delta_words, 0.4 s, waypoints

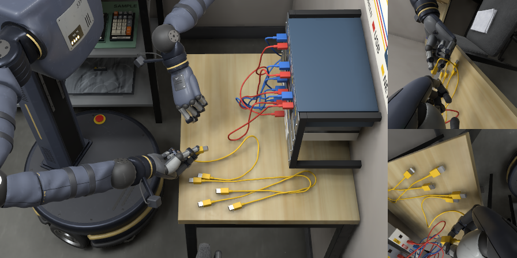R -32 1299 784, 81 -11 57, 7 99 9, 0, tips 16 37 123, 16 59 125, 7 45 62, -10 42 56, -22 42 51. L -24 1314 922, 50 87 -2, 4 0 100, 15, tips 17 -25 106, 17 -68 108, 6 -43 74, -10 -40 66, -21 -39 59. Camera 1394, -2 84 55, 100 3 0

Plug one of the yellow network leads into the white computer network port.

R right 125 down 1 away 42 tipaway 4 cw 10 tipleft 4t504531484i507468483m500500500r500500500l500500500 L right 0 tipaway 0 open 1t500500500i501500500m500500500r500500500l500500500
